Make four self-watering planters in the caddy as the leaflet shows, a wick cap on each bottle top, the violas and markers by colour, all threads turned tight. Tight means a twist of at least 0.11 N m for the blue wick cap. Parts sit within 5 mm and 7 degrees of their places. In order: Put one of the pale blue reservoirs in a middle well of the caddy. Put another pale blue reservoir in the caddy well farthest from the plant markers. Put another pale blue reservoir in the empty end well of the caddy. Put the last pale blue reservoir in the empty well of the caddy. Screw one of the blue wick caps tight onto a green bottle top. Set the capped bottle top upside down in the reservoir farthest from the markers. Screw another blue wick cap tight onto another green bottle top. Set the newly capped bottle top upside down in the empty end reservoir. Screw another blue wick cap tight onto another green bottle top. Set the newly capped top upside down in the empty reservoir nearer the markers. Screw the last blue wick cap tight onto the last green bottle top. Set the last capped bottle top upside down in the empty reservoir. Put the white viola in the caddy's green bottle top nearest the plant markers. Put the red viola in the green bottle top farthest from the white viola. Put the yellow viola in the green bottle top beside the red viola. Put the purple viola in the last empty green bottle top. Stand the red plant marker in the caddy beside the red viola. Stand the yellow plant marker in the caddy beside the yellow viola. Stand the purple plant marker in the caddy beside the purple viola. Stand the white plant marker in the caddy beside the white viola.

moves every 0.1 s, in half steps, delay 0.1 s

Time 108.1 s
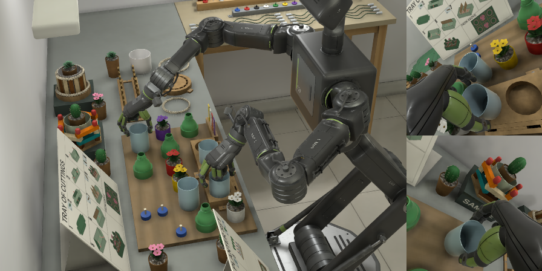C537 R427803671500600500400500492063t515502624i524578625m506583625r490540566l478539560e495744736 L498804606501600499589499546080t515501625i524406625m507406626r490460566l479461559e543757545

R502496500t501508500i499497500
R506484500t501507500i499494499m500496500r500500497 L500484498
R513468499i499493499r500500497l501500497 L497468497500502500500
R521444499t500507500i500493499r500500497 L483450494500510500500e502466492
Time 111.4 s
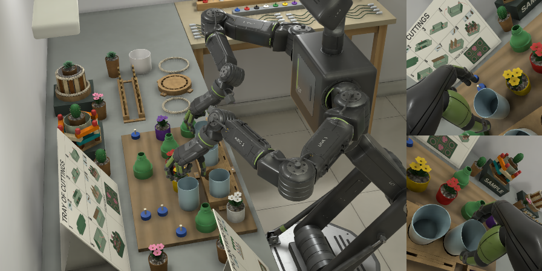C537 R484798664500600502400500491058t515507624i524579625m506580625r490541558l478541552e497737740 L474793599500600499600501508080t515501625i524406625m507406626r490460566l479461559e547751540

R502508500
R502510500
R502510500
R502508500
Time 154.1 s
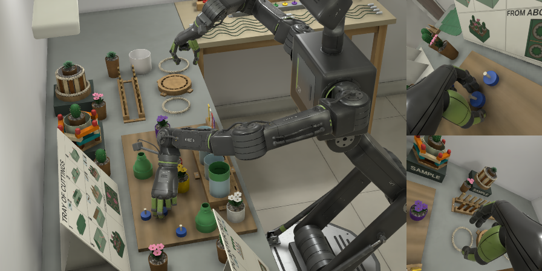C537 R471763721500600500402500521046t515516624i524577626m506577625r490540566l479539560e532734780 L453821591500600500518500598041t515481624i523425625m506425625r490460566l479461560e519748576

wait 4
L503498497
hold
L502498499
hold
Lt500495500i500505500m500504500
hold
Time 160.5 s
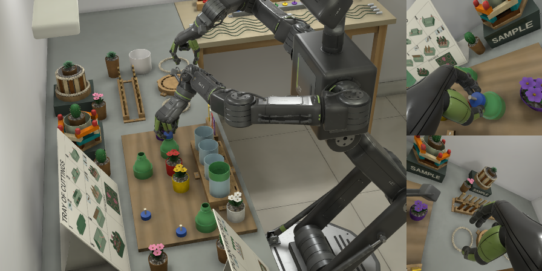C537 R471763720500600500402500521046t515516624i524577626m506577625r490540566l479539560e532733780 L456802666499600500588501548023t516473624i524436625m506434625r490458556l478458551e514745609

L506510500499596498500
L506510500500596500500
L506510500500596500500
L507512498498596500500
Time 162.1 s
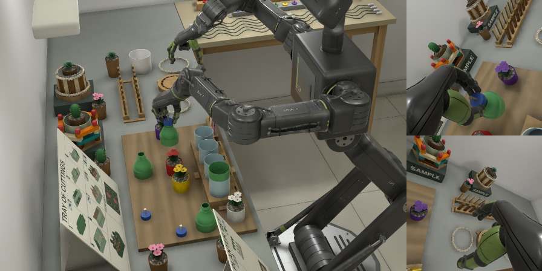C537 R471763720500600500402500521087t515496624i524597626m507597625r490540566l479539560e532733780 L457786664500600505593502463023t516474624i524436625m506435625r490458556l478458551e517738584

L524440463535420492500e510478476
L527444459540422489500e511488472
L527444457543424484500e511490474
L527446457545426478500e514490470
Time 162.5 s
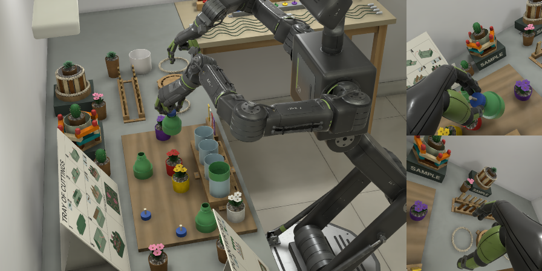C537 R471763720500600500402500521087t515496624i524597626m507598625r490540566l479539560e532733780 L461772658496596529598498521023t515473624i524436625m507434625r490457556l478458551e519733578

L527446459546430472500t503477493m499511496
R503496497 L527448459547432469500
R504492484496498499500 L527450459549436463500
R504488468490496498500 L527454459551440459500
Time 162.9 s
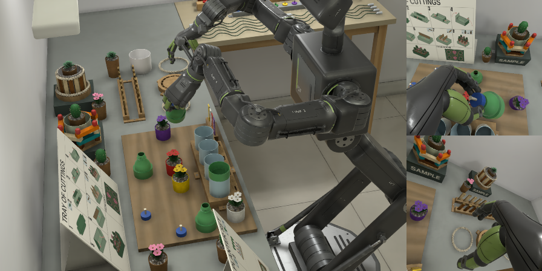C537 R471763720500600500402500521087t515496624i524597626m507598625r490540566l479539560e532733780 L466760650490582556570466563023t515474624i524436625m506434625r490457556l478458551e522731572

R505478446476494496500 L527462459553444453500
R506468425461492492500 L527472457552448449500e517516467
R507464413441492489500 L527484459553452445500e519522464
R509462407425492487500 L526492461553458443500e519536464
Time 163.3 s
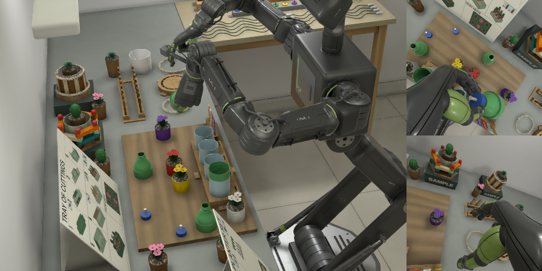C537 R471758709504598482402507516087t515496624i524597626m507598625r490540566l479539560e529731778 L471751642485561578522426563023t515474624i524436625m506434625r490457556l478458551e525734565

R509466405419492488500 L526500461554464441500
R508472403414492489500 L526504461554468439500
R509484399412492488500 L526508461555474436500
R511492400412494490500 L526504463555480436500
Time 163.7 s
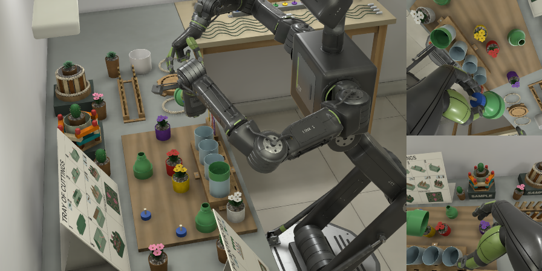C537 R473751686514571431402521501087t515496624i524597626m507598625r490540566l479539560e531735780 L476750634482535592469409528023t515474624i524436625m506434625r490457556l478458551e531744556

R510502403416496491500 L525504465552486441500
R510508412423498493500 L522504470546490448500
R508508434443500496500 L516502477534494461500e520530484
R509506457462500497500e474518481 L512502486523498475500e516510485
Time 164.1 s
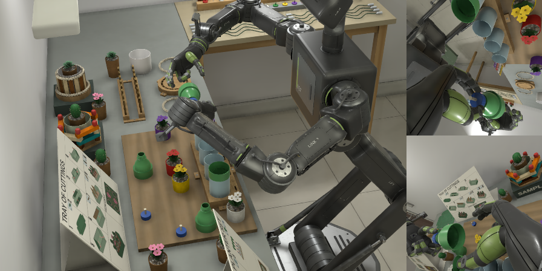C537 R474748664521518404404522483087t515496624i524597626m507598625r490540566l479539560e528742779 L481750627479507598429430490023t515474624i524436625m506434625r490457556l478458551e536757551

R510502478480500497500e484506488 L508500494511500488500e508500492
Re493502496 L504498499503500497500e502500499
hold
hold
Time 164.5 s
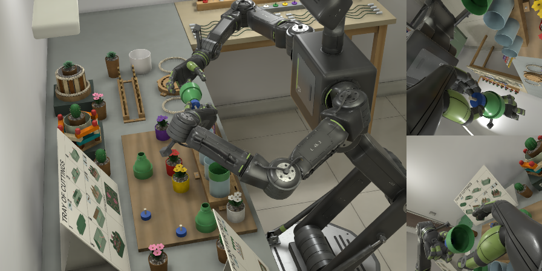C537 R475748658521500402404520480087t515496624i524597626m507598625r490540566l479539560e525745776 L482750625479500598421441483023t515474624i524436625m506434625r490457556l478458551e539758549

hold
hold
R502498499
L504498501
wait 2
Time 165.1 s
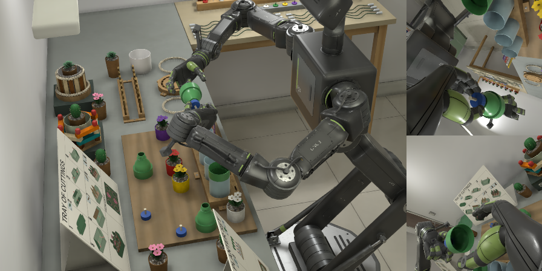C537 R475749658521500402404520480087t515496624i524597626m507598625r490540566l479539560e525745776 L482750625479500598421441483023t515474624i524436625m506434625r490457556l478458551e539758549

hold
R506500485500498500500t500506500i500496500m500495500
R509500471
R511500457498500501500i500496500m500495500
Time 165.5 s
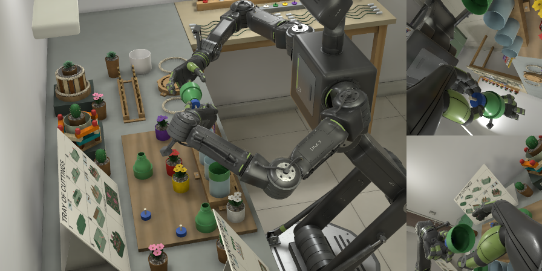C537 R475749656522500402404520479082t515499624i524595626m506595625r490540566l479539560e524746776 L482750625479500598421441483023t515474624i524436625m506434625r490457556l478458551e539758549

R510500451t500505500i500496500m500495500
R511498457t500505500i500496500m500495500 Lt504477492i498513495
R510496469t500505500i500496500m500495500
R506496483t500505500i500496500m500495500
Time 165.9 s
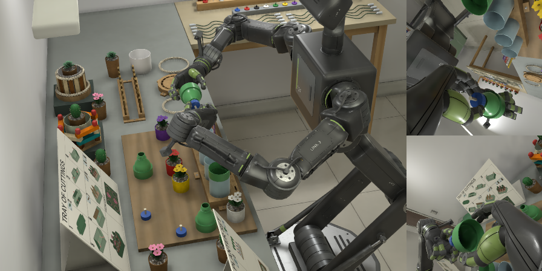C537 R477749647521499402404520479070t515505624i523590626m506589625r490540566l479539560e518756769 L482750625479500598421441483023t516474624i524437625m506434625r490457556l478458551e539758549

Rt500505500i500496500m500495500
Rt500505500i500496500m500495500
Rt500499500i500496500m500499500 Lt501477493i497513496m500510496
Rt500499500i500496500
Ri500496500m500501500
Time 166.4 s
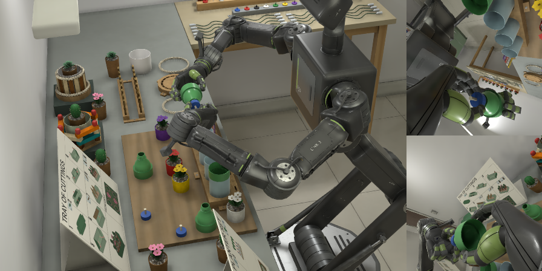C537 R477749646521499402404520479061t515508624i523585626m506585625r490540566l479539560e516758768 L482750625479500598421441483023t517474624i524436625m506435625r490457556l478458551e539758549

Ri500495500
Rt500503500i500499500m500498500
Rt500510500i500497500m500495500r500500498l500500499
Rt501517499i500495499m500492499r500500497l501500497
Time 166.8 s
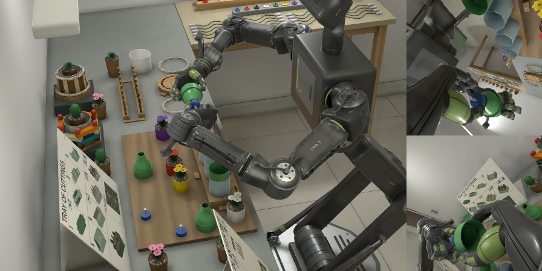C537 R477749646521499402404520479061t515507624i524582626m506585625r490540566l479539560e517758768 L482750625479500598421441483023t516474624i523436625m506435625r490457556l478458551e539758549

Rt501517499i499493500m500493499
Rt501517498i499491499m500491498r500500497l501501497
Ri499490499m500490498r500500497l501501497
hold
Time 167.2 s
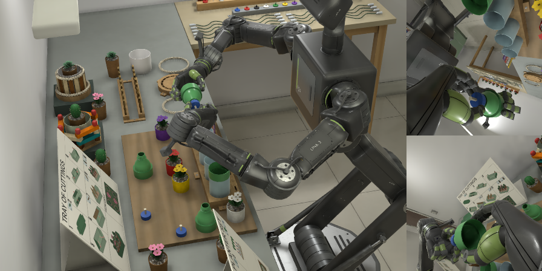C537 R477749646521499402404520479057t515511624i524582625m506583625r490540562l479540556e517758768 L482750625479500598421441483023t516474624i523436625m506435625r490457556l478458551e539758549

Rr500500497l500500498
R503500503
Rm500492499r500501497l500500498 Lt500477493
hold
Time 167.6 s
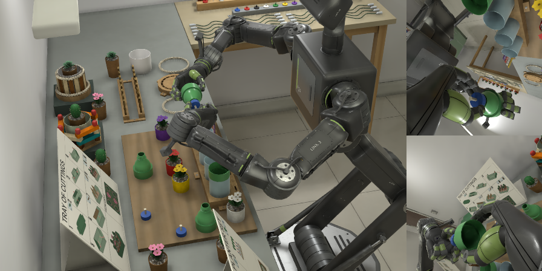C537 R477749646521499402404520479056t515510624i524581625m507582625r490540559l479540554e517758768 L482750625479500598421441483023t516474624i523436625m506435625r490457556l478458551e539758549

hold
R500496500508500467500r499501498l500501499 L502500499492500533500
R498496500517500434500 L504500499485500566500
R500496498521500417500 L504498499481500584500
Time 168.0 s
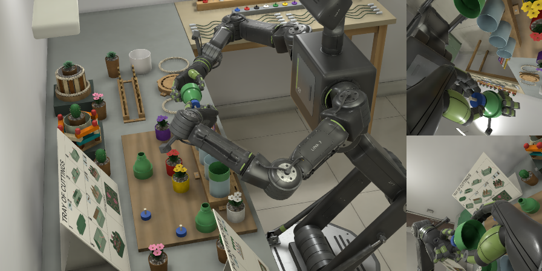C537 R476749646521499402409536480056t515510624i524581625m507582625r490541557l479541552e516755768 L482750625479500598432428485023t515474624i523437625m506435625r490457556l478458551e539758548

R502500499521500408500t502517499i499493500r500502499l500501499 L504498499477500593500
R502500499522500403500 L502496499475500599500
R502500499525500401500 L502494499475500599500
R504500499525500401500 L502494500475500599500
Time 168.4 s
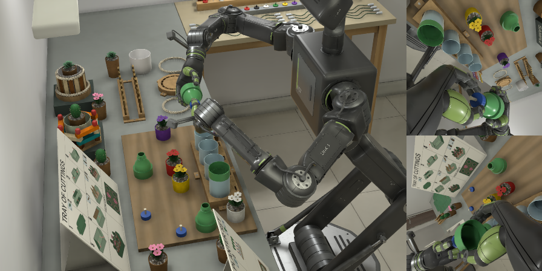C537 R477749646521499402454588489056t515510624i524581626m507582625r490543556l478542551e511745764 L482750625478500598495400499023t516474624i523436625m506435625r490457556l478458551e547758542

R504500499523500401500e465482450 L504494501475500601500
R502500499523498401500 L504496501475500601500
R502500499523498401500 L504494501475500599500
R502502499523500401500 L504496501475500599500e550532488
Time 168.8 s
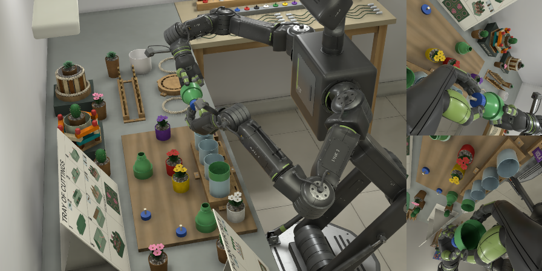C537 R477749645521499402528596505056t515511624i524581626m507582625r490543556l478542551e503742754 L482750626479500598565425514023t515474624i523436625m506434625r490457556l478458551e558763536

R502502499522500403500 L504496501475500599500
R504500499517498424500 L504498501481500576500
R504498501509498465500 L504498501491500537500
R502498500502500492500
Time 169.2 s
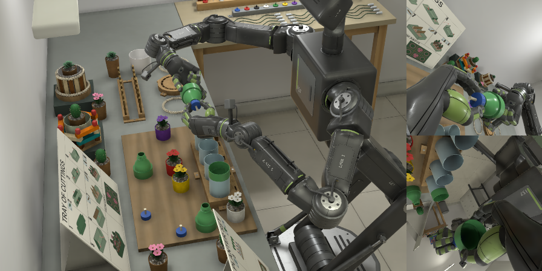C537 R477750645521500402578560517056t515511624i524581626m507582625r490543556l478542551e498745743 L482750625479500598596479520023t515474624i523436625m506435625r490457556l478458551e568771534

hold
R501498502
hold
hold
R501498502 L498498501
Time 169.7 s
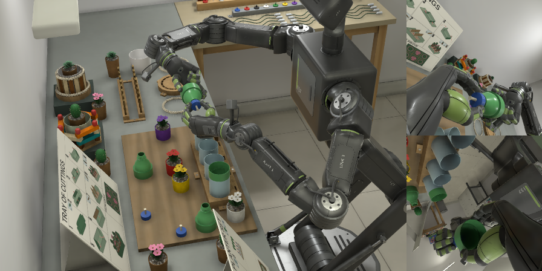C537 R477750645521500402579559517056t516511625i524581626m507582625r490543556l478542551e497745742 L482750626479500598596481520023t515474624i523436625m506435625r490457556l478458551e568771535

hold
hold
hold
R503498503t500508499i500496499m500496499
R501498504t499500500i500499500m500499500
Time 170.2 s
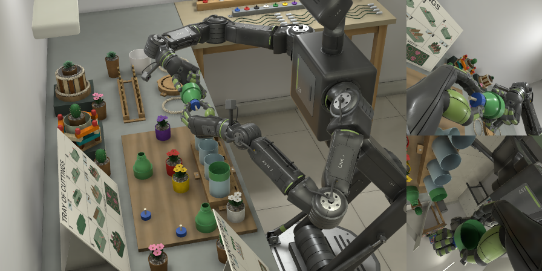C537 R477750645521499402579560517056t516511625i524581626m507582625r490543556l478542551e497745742 L482750626479500598596480520023t515474624i523436625m506435625r490457556l478458551e568771535

Rt500498500i500502500m500502500
R500498506t500497500i500505500m500505500 L502498500500498500500
R498498524t500491500i500512500m500511500r500499502l500499501
R494498542499500506500t500485499i500518499m500515500r500496504l501497503 L502498500501500494500
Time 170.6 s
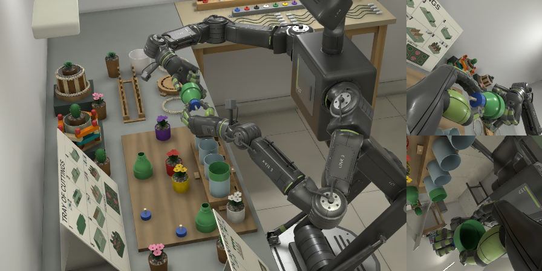C537 R477750646521500402579559517062t516507624i524583626m507584625r490543556l478542551e498745743 L482750626479500598596480521023t515474624i523437625m506434625r490457556l478458551e568772535

R496498532491500537500t500488500i500513500m500511500r500499505l500499504 L502496500510500459500
R499498512484500570500t500495500i500505500r500499503l500499503e518484542 L502496500519500422500
R502496500480500588500r500501505l500501504e523484547 L502496500524500405500
R502498500480500590500i500499500l501499504 L503498503525500401500
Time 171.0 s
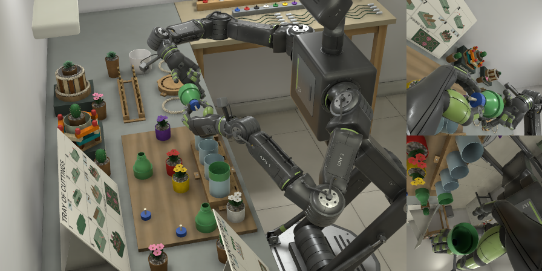C537 R475750652521499402560579512090t516493624i524600626m507598625r490541560l478540555e501744750 L482750625479500598585451519023t514474624i523437625m506434625r490457556l478458551e565767535

R501498502480500588500t499501500l501499504 L501498502523500401500
R501498502480500588500r500500502 L501498502522500403500
R502498500480500588500 L503498503524502403500
R504498501480500588500r500499501 L504498501524502403500
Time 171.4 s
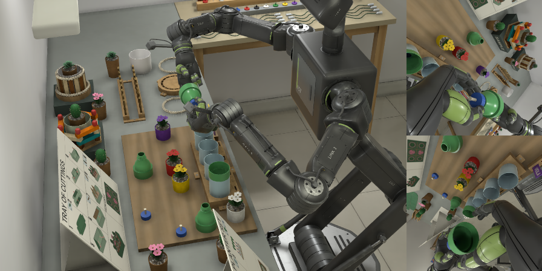C537 R475750652521499402496600498088t515495624i524598626m507598625r490541564l479539559e508744760 L482750626478500598528404506023t514474624i523437625m506434625r490457556l478458551e553760538

R502496500480502588500r500499501e537512542 L502498500524500403500
R502496500480502588500 L502498500524500403500e455488532
R502496500480500588500 L504500501524500403500
R502496500482500582500 L502498500523500409500
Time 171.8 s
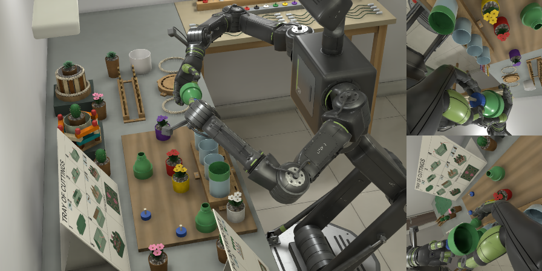C537 R475750652521500402434574486088t515495624i524599626m507598625r490540566l479539559e516747769 L482750626478500598455411490023t514474624i523437625m506434625r490457556l478458551e543757545

R504500499488500548500 L502502500514502444500
R504498499494500517500 L502498500
hold
hold
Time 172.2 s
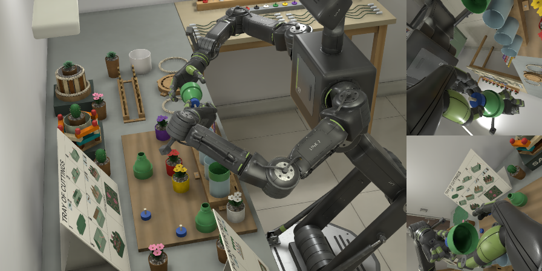C537 R475750652521499402411542480088t515495624i524599626m507598625r490540566l479539559e520750772 L482750626479500598421440483023t514474624i523437625m506434625r490457556l478458551e538758550

L502498499500500500500t503476493
hold
R500498498 L502498500
hold
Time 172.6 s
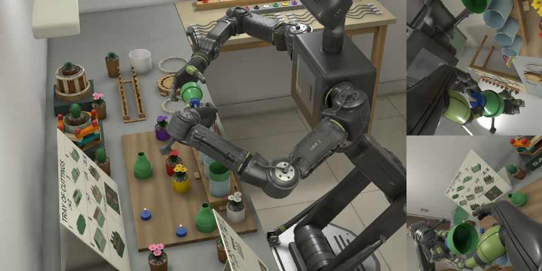C537 R475750652521499402411542480088t515495624i524599626m507598625r490540566l479539559e520750772 L482750626479500598421440483023t515474624i523437625m506435625r490457556l478458551e538758550

hold
hold
R510496494500502500500t500505500i500496500m499495500
R514494487498504500500
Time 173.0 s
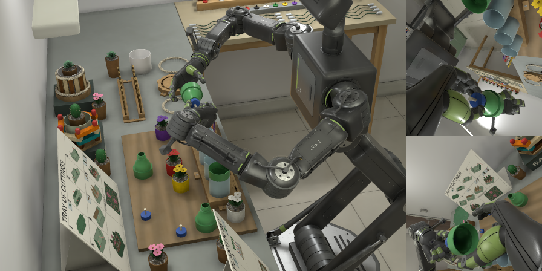C537 R475750652521499402411542481088t515495624i524598626m507598625r490540566l479539559e519750772 L482749626479500598422440483023t515474624i523437625m506435625r490457556l478458551e538758550

R515494475i500496500
R511496466498502500500t500504500i500496500m500495500
R506498475498502500500t500504500i500496500m500495500
Rt500504500i500496500m500495500
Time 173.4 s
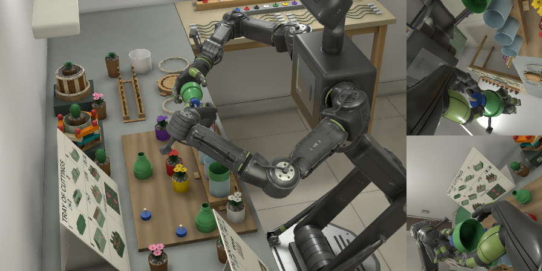C537 R477749646519498402411542482076t515501625i524593626m506592625r490540566l479539559e516753769 L482750626479500598422440483023t515474624i523437625m506435625r490457556l478458551e538758550

Rt500504500i500496500m500495500
Rt500504500i500496500m500495500
Rt500504500i500496500m500495500
Rt500504500i500496500m500495500
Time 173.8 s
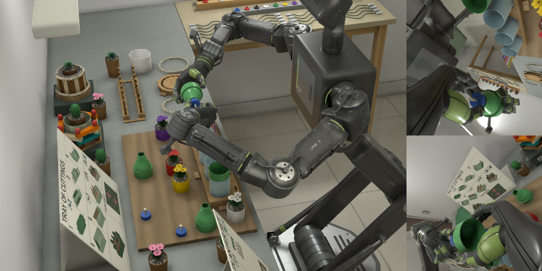C537 R477749646519497402411542482065t515506625i524588626m506586625r490540566l479539559e516753768 L482749626479500598422440483023t515474624i523437625m506435625r490457556l478458551e538758550

Rt500504500i500496500m500495500
R502496499501500496500t500499500i500496500m501500500 L502498500500500502500
R500496500508500469500i500496500 L504498501498500510500
R498496500515498442500t500501500i500501500m500499500e483472487 L504498501496500517500
R500496498518496426500t501509500i500499500m500495499r500500499l500500499 L504500501495500521500
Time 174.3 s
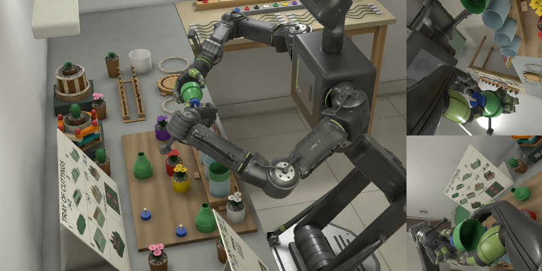C537 R477749646518498402416551483062t515506624i524583626m507584626r490540566l479539559e515751767 L482750626479500598423438484023t515474624i523437625m506435625r490457556l478458551e538758549

R503498497522496413500t501515500i499496500m499492499r500500497l501500498 L502500500494500525500
R503496497525496401500t501517499i499493499m500491498l501500497 L504498501495500530500
R505496497524498395500r500500497 L504496501494500532500
R505498497525500393500t501516498i500493499m500489498r500500497l501500497 L502496500492500531500
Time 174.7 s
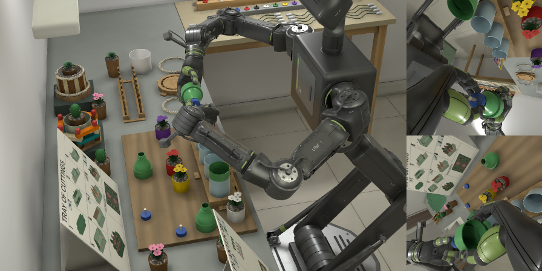C537 R477749646520500402465593493058t515510625i523582626m506583625r490540563l479539557e508746761 L482750626479500598437424486023t516474624i523437625m506435625r490457556l478458551e540758548

R504498499525500393500r500500497 L502496500493500529500
R502500499523500392500r500500497l500500498 L502498500493500529500
R502500499522500394500r500500497l500500498 L502498500492500531500
R502500499522500404500 L502498500493500527500e513494489
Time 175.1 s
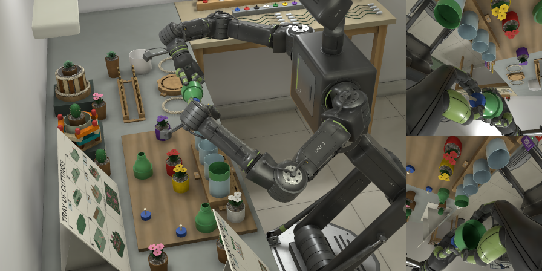C537 R477748646521500402544590509056t515511624i524581625m506583625r490540560l479539554e501745749 L482750626479500598456411490023t516474624i523437625m506435625r490457556l478458551e542757545

R502500499514500444500 L502498500496500516500
R502498499505500481500r500501498l500501499 L502498500497500505500
R504500501
hold
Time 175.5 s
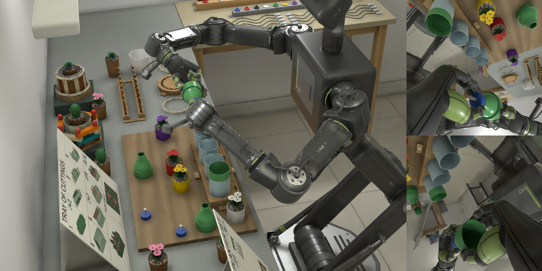C537 R477749645521500402578560517056t515511624i524581625m506582625r491540558l479539553e497747742 L482750626479500598468406493023t516474624i523436625m506435625r490457556l478458551e544756544

Rt500515499r499501499l500501499
hold
hold
Rr500502499l500501499 L504498501t501476492m500509497
hold
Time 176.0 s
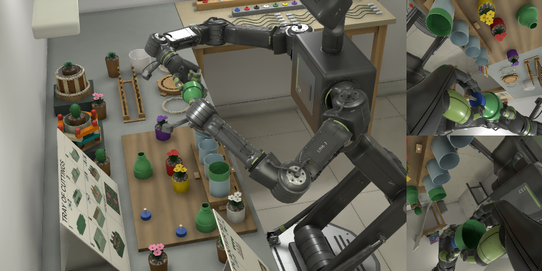C537 R477749645521500402578560517056t515511624i524581625m506582625r490541556l478541551e497747742 L482750626479500598468406493023t516474624i523436625m506435625r490457556l478458551e544756544

hold
L502498500499500504500
L502498500495500521500
L502498500490500539500
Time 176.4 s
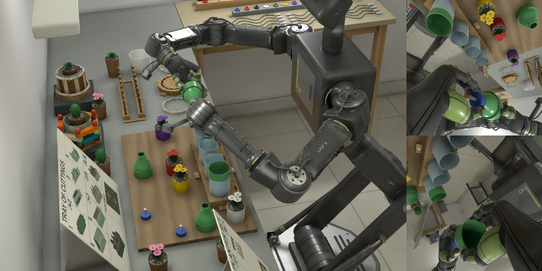C537 R478749645521500402578560517056t515511624i524581625m506582625r490543556l478541551e497747742 L482750626479500598469405493023t515473624i523436625m506434625r490457556l478458551e544756544

L502496500488500547500
R502498500500502498500 L502496500488500548500
R502498500 L502496500488500548500
L502496500488500547500
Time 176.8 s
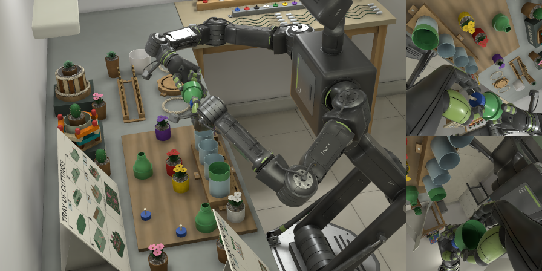C537 R477749645521500402579559517056t515511624i524580625m506582625r490543556l478541551e498747742 L482749626479500598501400500023t515473624i523436625m506434625r490457556l478458551e549758541

L502496500488500547500
L502496499489500545500
L504496501493500529500
Lt499477493i498514495
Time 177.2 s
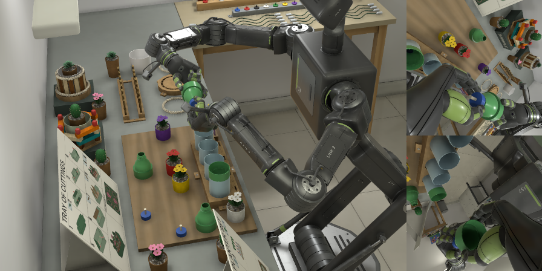C537 R477749645520500402579559517056t513510624i524580625m507582625r490543556l478541551e498747742 L482749626479500598535407507023t517473624i523436625m506434625r490457556l478458551e554760538

L502498500
hold
hold
Rt504515499
L502498500
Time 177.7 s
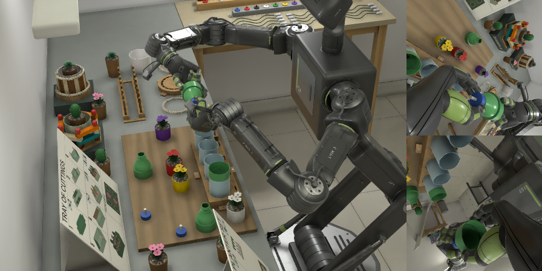C537 R477749645520500402579559517056t513510624i524580625m507582625r490543556l478541551e498747742 L482749626479500598539408508023t517473624i523436625m506435625r490457556l478458551e555760537

R505498503 Lt497477492
hold
hold
hold
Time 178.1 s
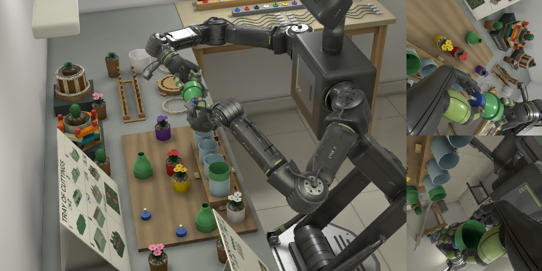C537 R478749645520500402579559516056t514510624i524580625m507582625r490543556l478541551e498747743 L482749626479500598539408508023t516473624i523436625m506434625r490457556l478458551e554760538

L502498500497498512500
L502498500495498519500
L502498499496500516500
hold
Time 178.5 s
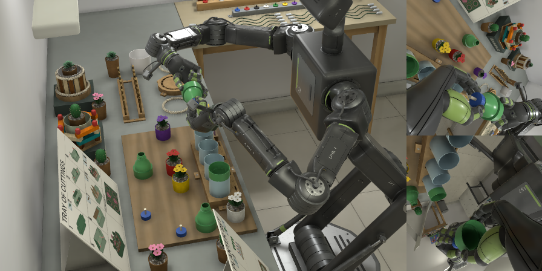C537 R478749645520500402579559516056t514510624i524580625m507582625r490543556l478541551e498747743 L482749626479500598545411510023t516473624i523436625m506434625r490457556l478458551e556761537

hold
hold
L502498500500500500500t498489497i499507498m500505498
Lt501500500i500501500m500501500
Lt500502500i500498500m500498500
